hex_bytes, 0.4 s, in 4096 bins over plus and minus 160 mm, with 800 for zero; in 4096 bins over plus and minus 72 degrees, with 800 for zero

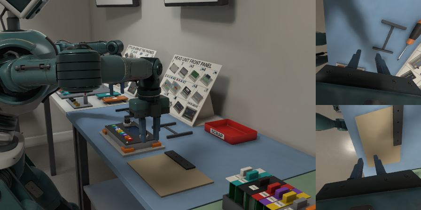R -25 371 952, 0 100 1, 89 -1 46, 31. L -193 377 1550, 0 100 1, 87 0 50, 43. Base. Camera 507, 0 27 96, 100 0 0

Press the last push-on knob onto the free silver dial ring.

6F378B7D4800800800B6E8008008008008008009C2800800800
